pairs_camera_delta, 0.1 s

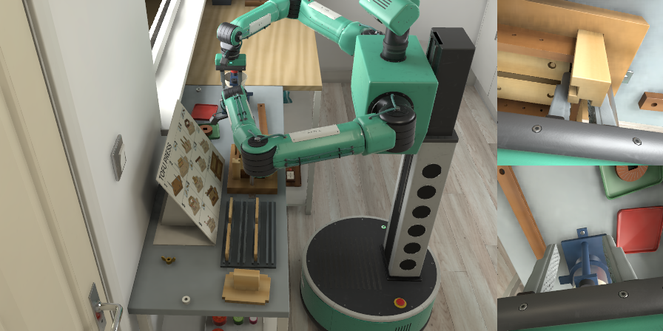R -64 -307 2046, 1 78 63, -100 -2 4, 50. L -1 -70 1942, 22 77 60, 3 -62 78, 18. Base. Camera 1219, -1 -78 -63

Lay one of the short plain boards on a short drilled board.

R: position x=+0 y=+0 z=+0 rotation rx=+0.1 ry=+0.0 rz=+0.0 | L: position x=+0 y=-2 z=-1 | base forward=+0 left=+0 turn_left=+0.0
